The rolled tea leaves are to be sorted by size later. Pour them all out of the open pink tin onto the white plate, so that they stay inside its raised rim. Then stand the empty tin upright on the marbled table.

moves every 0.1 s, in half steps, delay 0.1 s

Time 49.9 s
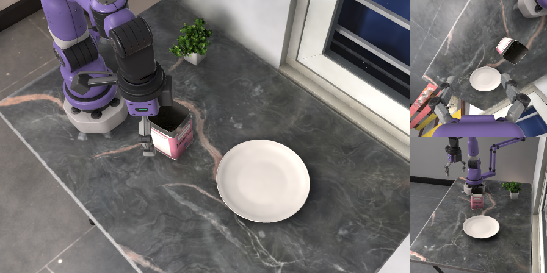C556 R471650356500600500502500600082

hold
R501502502500504500500
R503506508497510500500
R508512514495520496500
R513518520492532493500
R516522528491544492500
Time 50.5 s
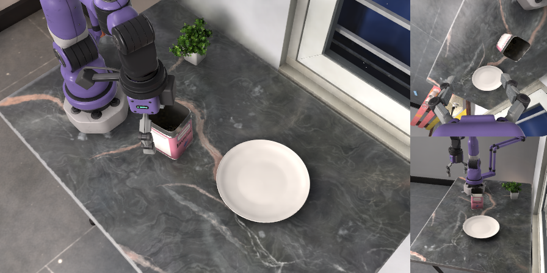C556 R472652358502600497514503599082

R519524536493552490500
R519524539493556490500
R516520543493558490500
R513518545492558493500
R513516545493558498500
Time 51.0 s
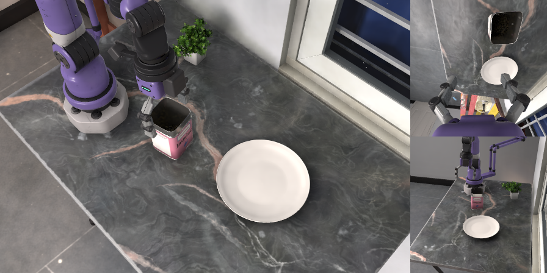C556 R477658369506599486562507578082

R510514544492560499500
R509514546490560497500
R509514546488558497500
R507514547486558498500
R506514548486556498500
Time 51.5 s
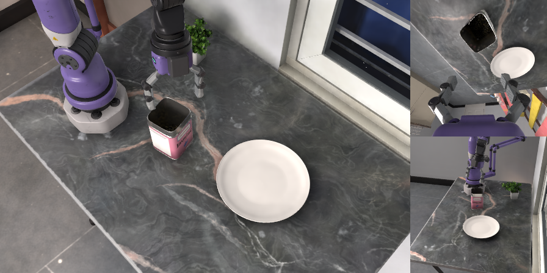C556 R479662382498597474594511531082

R506514548484556499500
R504518546482556499500
R504524546480556497500
R505530544479554498500
R504536539477550499500
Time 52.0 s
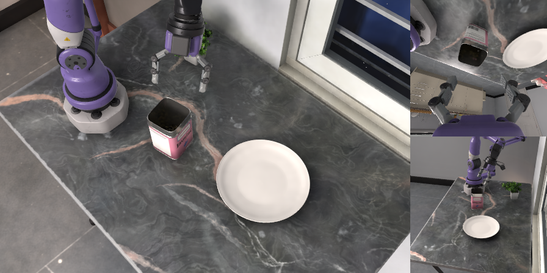C556 R480668394483591461597508476082

R504540532478542501500
R504540522481534501500
R503534515486524501500
R502522509493514500500
R501512504497506500500
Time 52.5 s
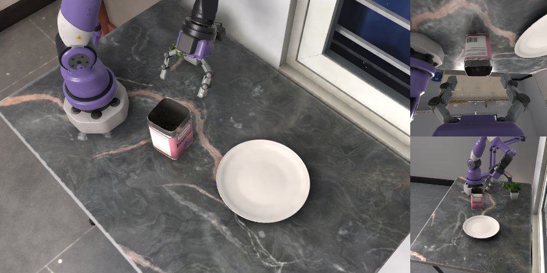C556 R480677401468582452583500445082

hold
hold
hold
R496508495498500501500
R492516489495502504500
R489526481489502508500
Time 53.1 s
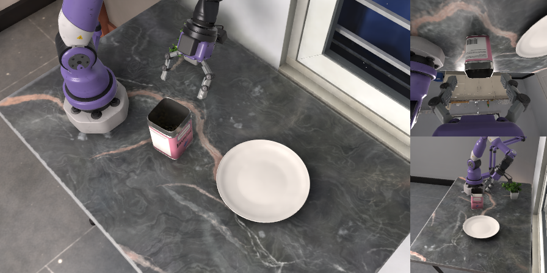C556 R480679401468581452582499443082

R485532476481502514500
R484532475474500519500
R482530476473500520500
R482532476474500519500
R481536474479500515500
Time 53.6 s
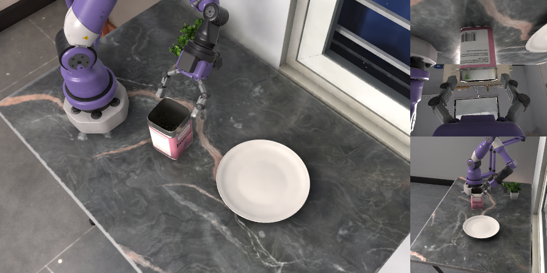C556 R476687395456565438582500442082

R483534477487500510500
R486528481
R490520487
R494512492
hold
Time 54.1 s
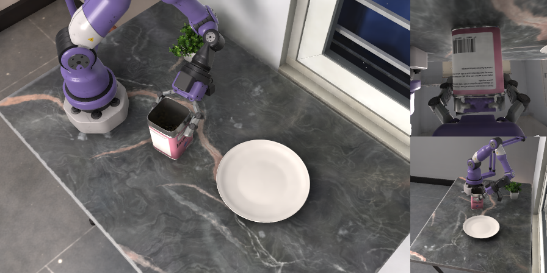C556 R472696389452554432582500442082

hold
hold
R500500500500500500460
R500500500500500500460
R500500500500500500460
hold
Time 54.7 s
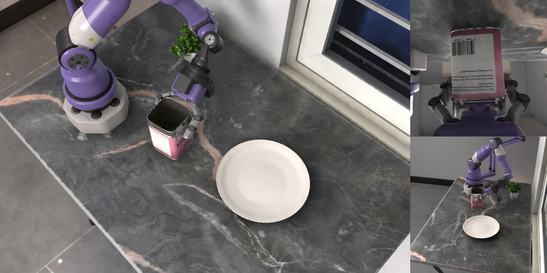C556 R472696388452555432582500442082

R500500500500500500460
R500502500500500500490
R500502500500500500490
R500502500500500500490
hold
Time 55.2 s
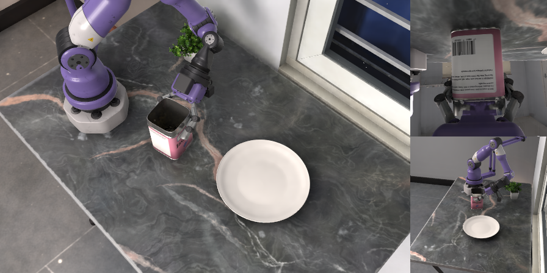C556 R472696388452555432582500442073

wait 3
R500490500
R504478499502500496500
R517464493508506484500
R531454485514510472500
R546456478521514462500
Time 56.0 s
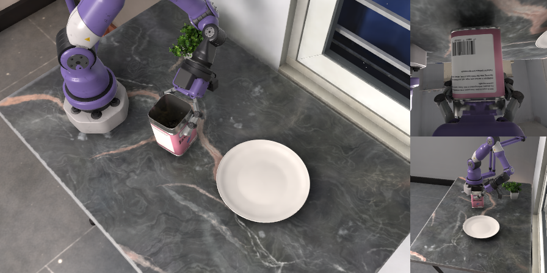C556 R474690387455562436580496440073

R557464476524518455500
R564474472526520451500
R572484469528520450500
R575488467526522451500
R575492467526522454500
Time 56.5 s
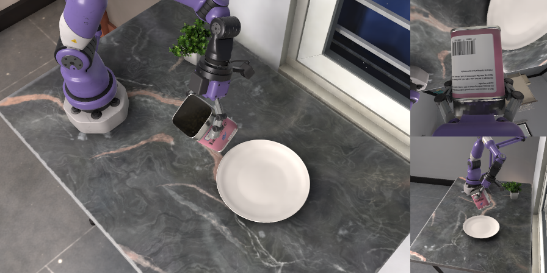C556 R492683380479590463562483423073

R577500466525520457500
R577508466525520457500
R575520467526520458500
R575528467527520460500
R572534469527520463500
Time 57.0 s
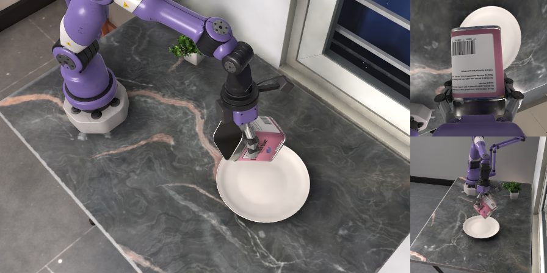C556 R513685371511599489538485409073

R567536473527520465500
R556534478523516471500
R545530484518512477500
R531522492513510483500
R518516497507506490500
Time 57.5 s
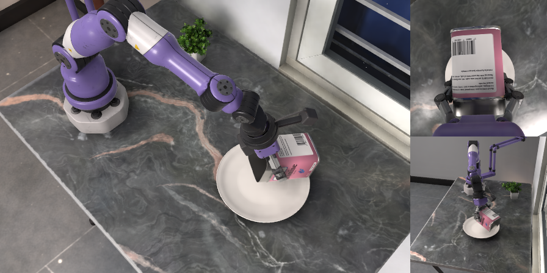C556 R528693365535593506521498402073

R509508498504502495500
hold
hold
hold
hold
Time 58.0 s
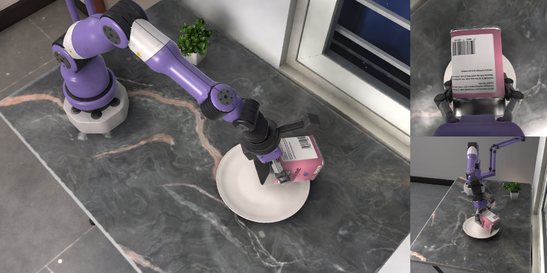C556 R530695365539592507520500402073

hold
hold
hold
hold
hold
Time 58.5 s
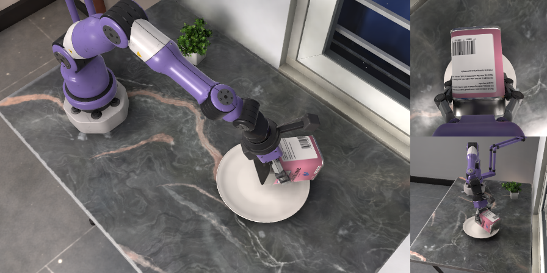C556 R530695365538592508520500402073

R497504500501500494500
R494508499503500488500
R489510498505500479500
R485512496504500472500
R483514497505500469500
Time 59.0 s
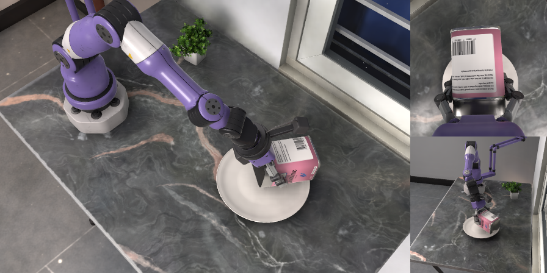C556 R528697364549586510520500402073

R483514497507500470500
R483510497507500472500
R483508497505500474500
R486502498504500475500
R488498501503500478500
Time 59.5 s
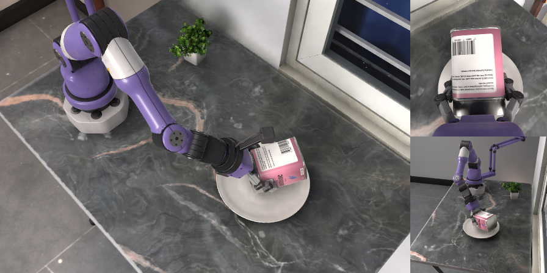C556 R524700364571569514519500402073

R487498517504496482500
R488498531505492484500
R496498535504492485500
R505498526504494485500
R514498489503502488500
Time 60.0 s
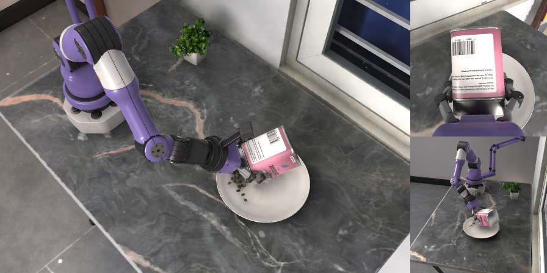C556 R521699370581555520524500403073

R522498452503510490500
R524498432501514492500
R522498436500514493500
R516498471499508496500
R510498513499500496500
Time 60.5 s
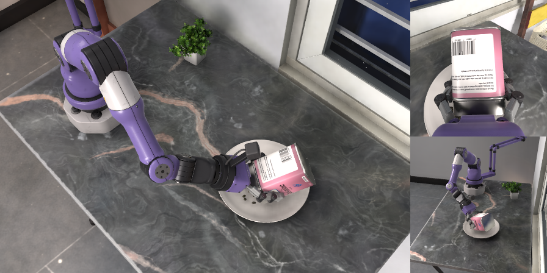C556 R527699357587548514516500401073

R502498553501490494500
R497498574501484494500
R499498563502488496500
R506498535502492496500
R513500488502502496500
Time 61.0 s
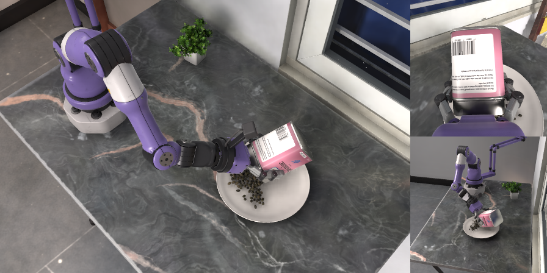C556 R528698371587544521524500403073

R519500449502510496500
R521498435500514497500
R520498440499514496500
R514498472499506496500
R508498511499498496500
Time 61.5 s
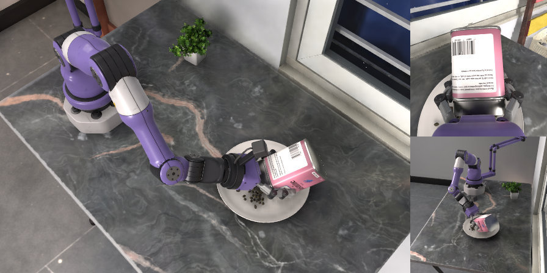C556 R533698359590541515516500401073

R503498548500492497500
R497500567500488497500
R500500554500490497500
R506498528502494496500
R513498490502500496500
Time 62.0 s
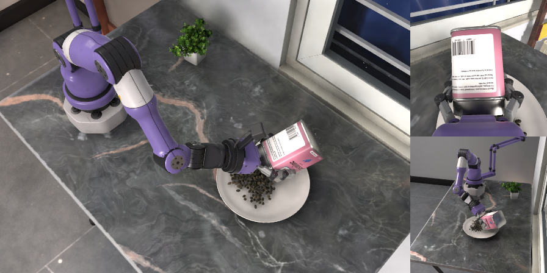C556 R534698371590538521523500403073

R518498457500508497500
R518498447500510497500
R517494455500510497500
R508486484500506497500
R500478513500500497500
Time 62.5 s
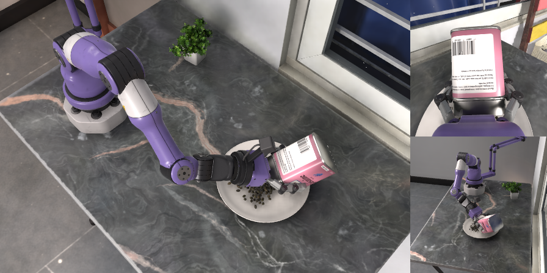C556 R538697362592535516517501401073

R495474524499496496500
R494476519500494497500
R496484511
hold
hold
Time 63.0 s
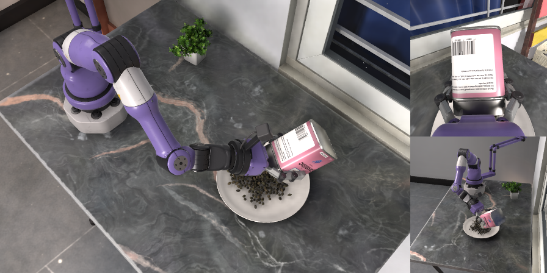C556 R537691366592534519520500402073

hold
hold
hold
hold
hold
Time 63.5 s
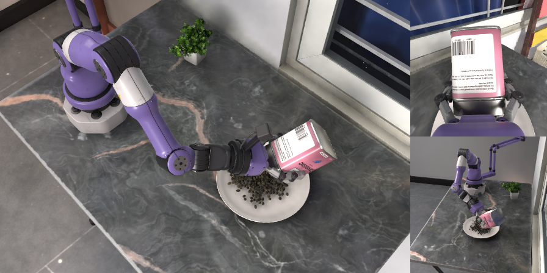C556 R537691366592533519520500402073

R497500502496500505500
R489498506493498510500
R478496514485494521500
R467496519478490531500
R457492522473488540500
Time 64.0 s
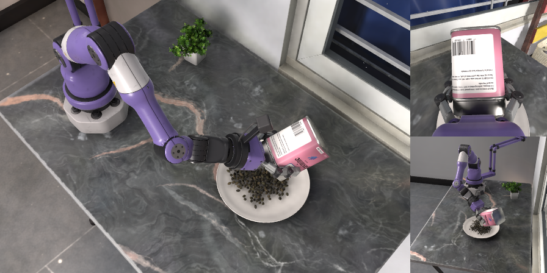C556 R534691368587546518523494403073

R447490526468486548500
R440490530466486552500
R437488529464486552500
R435486530464486552500
R435486530466486552500
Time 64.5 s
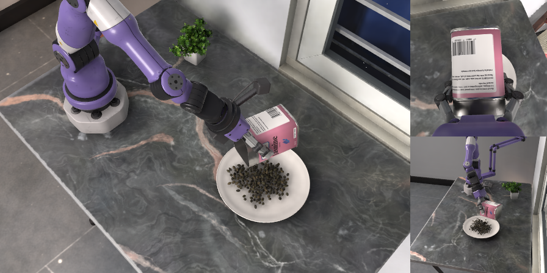C556 R518688375556583505542477412073

R434486529466488552500
R433486527468488551500
R433488527470488550500
R433490524470490550500
R434494522470492550500
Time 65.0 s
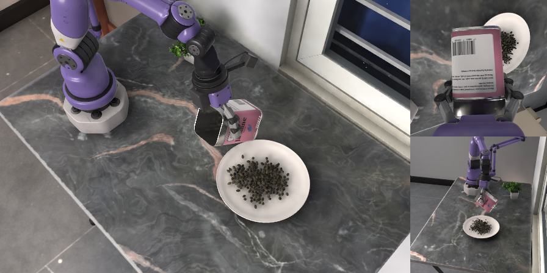C556 R499684382514597479563475426073

R436496518468492548500
R439502515467492549500
R441506514466494552500
R445514513468496551500
R450522512470496547500
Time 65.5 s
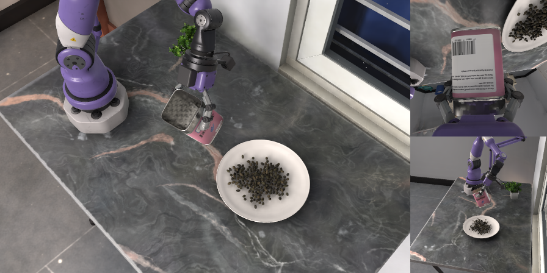C556 R482685386475583450577486438073

R457528509474496542500
R466532508477496537500
R476534505483498527500
R484532505489498518500
R491524502
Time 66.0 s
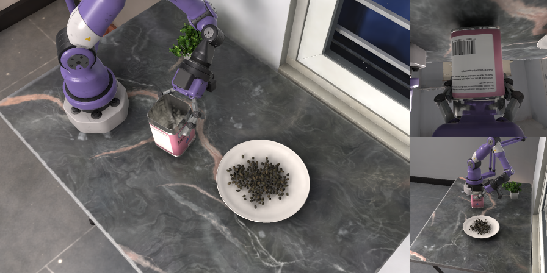C556 R472693388453557432581498442073

R497516500500500503500
R500508500
hold
hold
hold
R500502500500500500510
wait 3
